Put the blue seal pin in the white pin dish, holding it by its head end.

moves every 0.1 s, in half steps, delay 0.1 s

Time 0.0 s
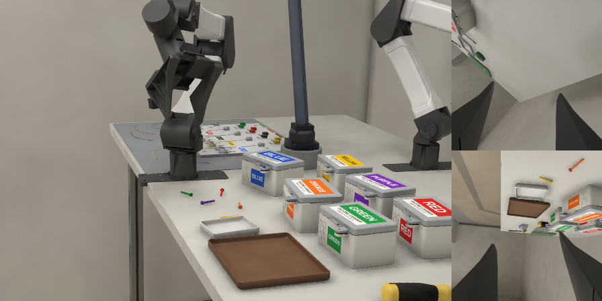C514 R481569574533568435581515557075 L645575595486562423578555530075

hold
R504498501503500495500
R512494506510502489500
R520494508518504481500
R531494511529510473500
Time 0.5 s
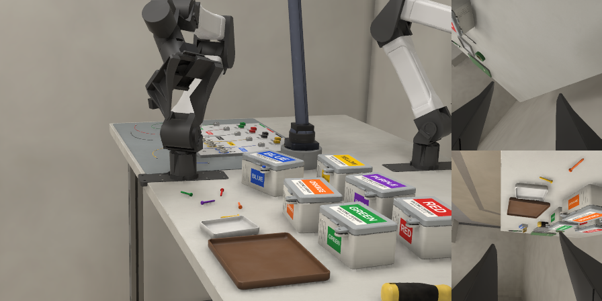C514 R481569574533568435581515557075 L645575595486562423578555530075

R538494514535514465500
R545496516540518462494
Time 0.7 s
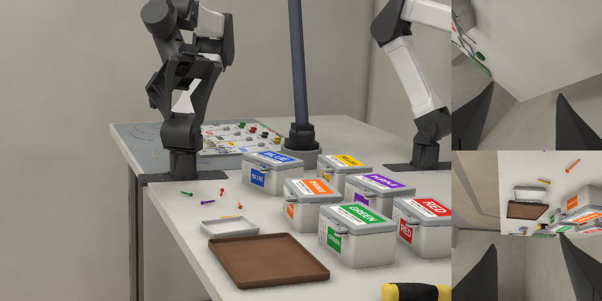C514 R481569574535570438582509556075 L645575595486562423578555530075

R543498519544522461500
R544500521547522462489
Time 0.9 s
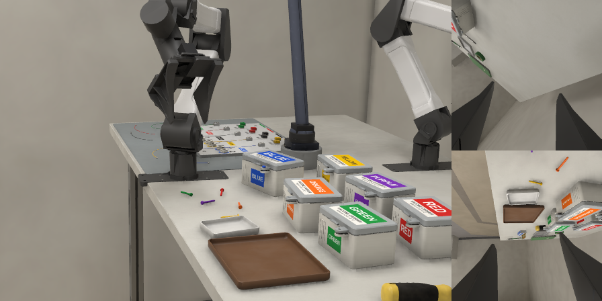C514 R483569575538572442584499554075 L645575595486562423578555530075

R544498521549524462500
R544496521549526464494
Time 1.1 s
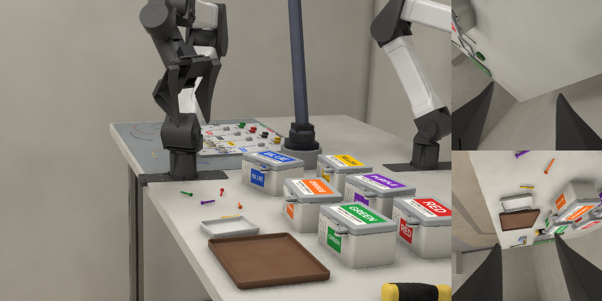C514 R486570576541575448586488550064 L645575595486562423578555530075

R546496520549526466500
R546494520550528468495
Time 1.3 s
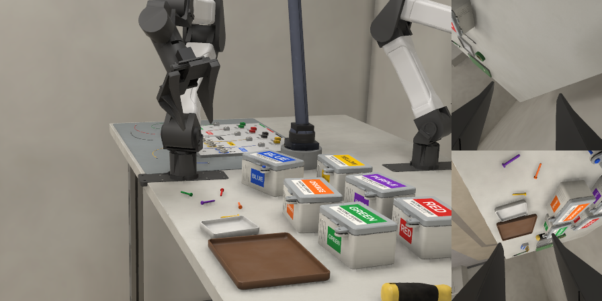C514 R488571576544577454587476544058 L645575595486562423578555530075

R545494518552528469500
R543492519553528471495
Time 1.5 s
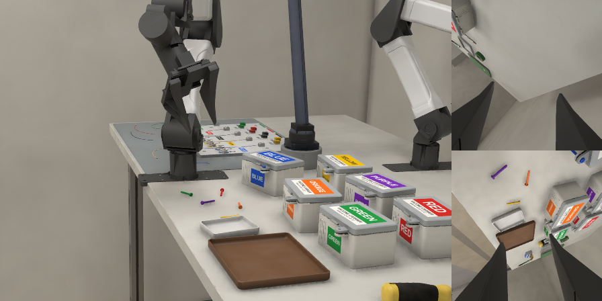C514 R490571577547579460587467536053 L645575595486562423578555530075

R543492517553530473500
R542492515552530476495
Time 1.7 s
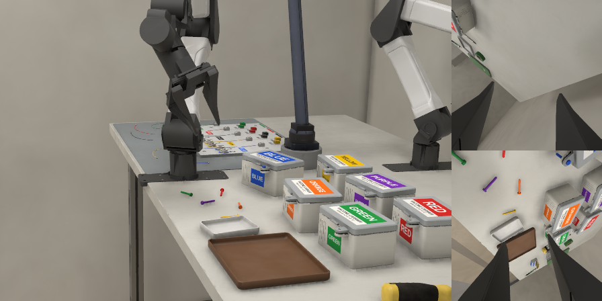C514 R493572578549581467587458527048 L645575595486562423578555530075

R542492515552530477500
R544492514553532479494
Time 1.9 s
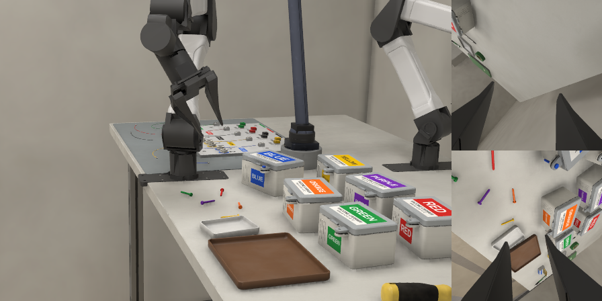C514 R495572579551582474586452516043 L645575595486562423578555530075

R544492512553532481500
R546492512556532483495
